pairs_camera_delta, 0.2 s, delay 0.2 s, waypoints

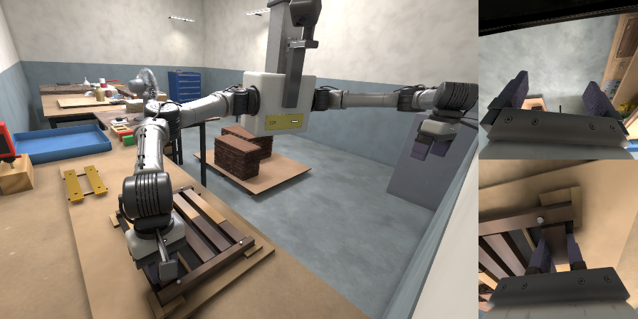R -159 222 439, -1 93 37, -76 24 -61, 29. L 590 -19 666, -5 91 41, -92 12 -37, 94. Base. Camera 436, 5 -91 -41

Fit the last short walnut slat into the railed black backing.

R: position x=+0 y=+5 z=+2 rotation rx=+2.5 ry=-0.8 rz=+2.1 grip=-29 | L: position x=+0 y=+0 z=+0 | base forward=+0 left=+0 turn_left=+0.0
